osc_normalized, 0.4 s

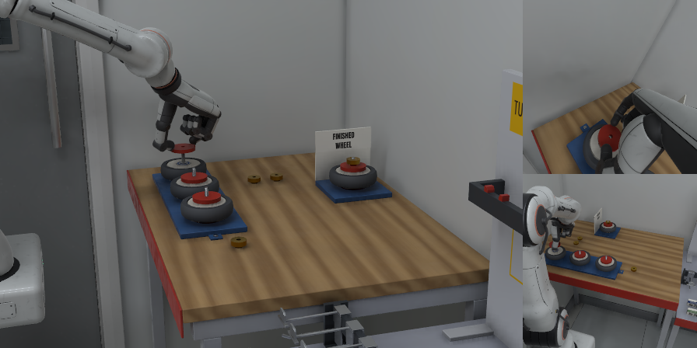R 510 227 85, -11 24 -96, 89 45 1, 27, tips 23 34 155, 24 99 157, 9 64 89, -14 60 80, -31 59 73. Base. Camera 220 -1579 590, 24 92 -30, 97 -26 -2

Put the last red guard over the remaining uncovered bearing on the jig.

[-0.005, 0.010, -0.077, 0.000, 0.000, 0.000, 0.83, 0.000, 0.000, 0.000, 0.000, 0.000, 0.000, 0.000, 0.000, 0.000, 0.000, 0.000, 0.000, 0.000, 0.000, 0.000, 0.000, 0.000, 0.000]
